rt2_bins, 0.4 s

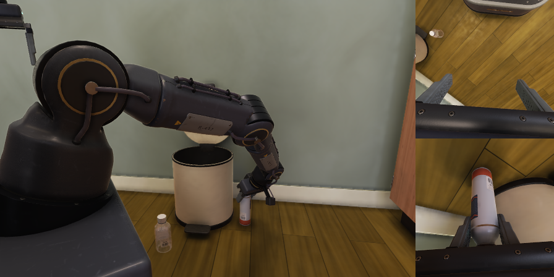R 372 -731 109, 62 -2 -79, 3 100 0, 41. L 441 -64 622, 0 0 -100, 0 100 0, 110. Camera -346 -179 588, 85 -47 -26, -49 -87 -2

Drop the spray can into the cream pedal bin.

0 128 128 149 128 128 128 183 128 128 128 128 128 128 0
